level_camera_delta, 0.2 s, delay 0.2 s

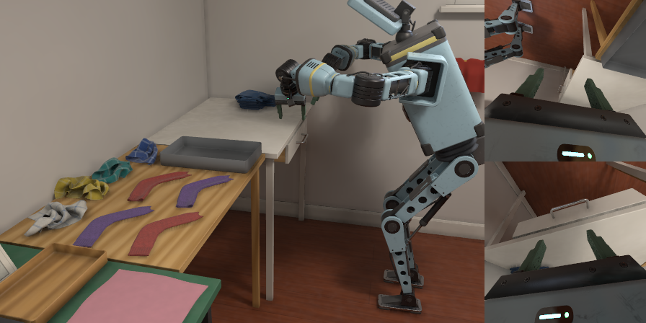R 357 586 2370, -33 94 12, -34 -1 -94, 80. L 186 509 1820, 12 90 41, -96 1 28, 80. Base. Camera 1489, -1 36 93, 100 2 0

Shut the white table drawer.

done
